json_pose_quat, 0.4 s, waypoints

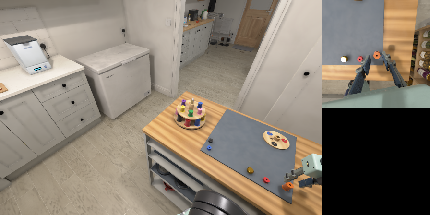R 106 -487 967, 13 -10 -99, -61 -79 0, 41. Base. Camera 2 115 1582, 74 -18 -65, -24 -97 0
{"arm": {"position": [0.106, -0.487, 0.967], "rotation": [0.029, 0.944, -0.320, 0.078], "gripper": 0.041}, "base": [0.000, 0.000, 0.000]}

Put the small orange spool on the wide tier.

{"arm": {"position": [0.105, -0.487, 0.929], "rotation": [0.031, 0.944, -0.320, 0.078]}}
